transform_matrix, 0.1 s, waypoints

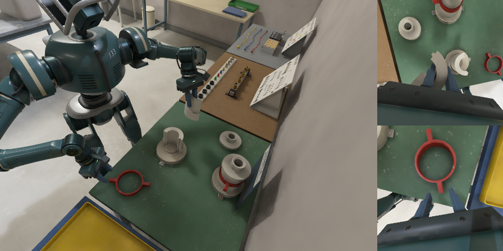R 377 -178 58, 26 22 -94, 67 -74 1, 43. L 419 249 256, 33 -3 -94, -11 -99 0, 23. Base. Camera 822 -253 812, -42 53 -74, 69 71 11
right matrix: 0.695 0.673 0.255 0.377 0.634 -0.740 0.225 -0.178 0.340 0.006 -0.940 0.058; gripper: 0.043
left matrix: 0.938 -0.105 0.329 0.419 -0.101 -0.994 -0.032 0.249 0.331 -0.003 -0.944 0.256; gripper: 0.023
base: 0.000 0.000 0.000

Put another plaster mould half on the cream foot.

left matrix: 0.945 0.006 0.328 0.426 0.002 -1.000 0.011 0.228 0.328 -0.010 -0.944 0.256; gripper: 0.000
